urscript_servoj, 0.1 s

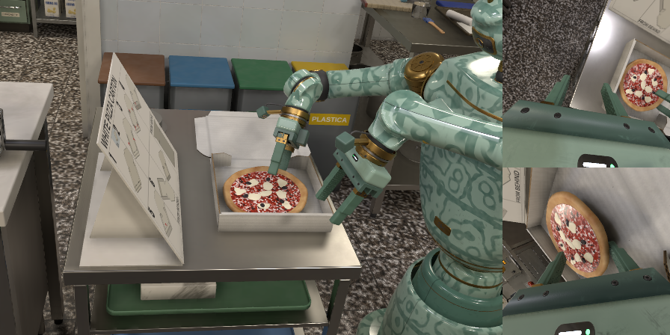R joints 67 52 -47 120 -138 89 74, 549 -173 895, 42 43 -80, -55 -58 -60, 80. L joints 134 32 -107 104 -111 81 -137, 586 107 999, 42 -12 -90, -11 -99 8, 60. Torso joints 202. Base. Camera 1109 814 1578, -38 -77 -51, -92 39 10
servoj([1.1711, 0.9082, -0.8160, 2.0990, -2.4002, 1.5474, 1.2965]) # right
rq_move(70) # right
servoj([2.3377, 0.5649, -1.8724, 1.8135, -1.9316, 1.4061, -2.3834]) # left
rq_move(117) # left
set_torso([0.202])
set_base([0.000, 0.000, 0.0000])

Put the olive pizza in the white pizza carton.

servoj([1.1857, 0.9100, -0.8275, 2.0971, -2.4008, 1.5696, 1.2901]) # right
rq_move(71) # right
set_base([0.000, 0.000, 0.0002])
